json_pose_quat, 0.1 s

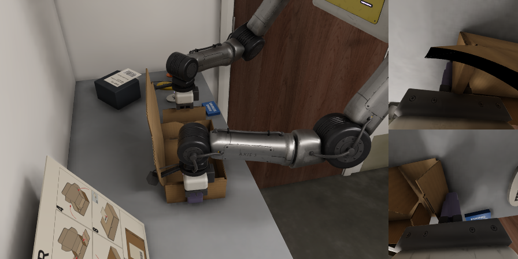R 481 -176 34, 0 0 -100, -22 -97 0, 0. L 560 148 17, 0 1 -100, -23 -97 -1, 9. Base. Camera 743 689 686, -25 -74 -62, -94 33 -1
{"right": {"position": [0.481, -0.176, 0.034], "rotation": [0.001, -0.994, 0.112, 0.000], "gripper": 0.000}, "left": {"position": [0.560, 0.148, 0.017], "rotation": [0.005, -0.994, 0.113, -0.001], "gripper": 0.009}, "base": [0.000, 0.000, 0.000]}

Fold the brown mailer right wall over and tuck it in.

{"right": {"position": [0.482, -0.171, 0.050], "rotation": [0.002, -0.994, 0.112, -0.001]}, "left": {"position": [0.558, 0.146, 0.014], "rotation": [0.006, -0.994, 0.113, -0.001], "gripper": 0.000}}
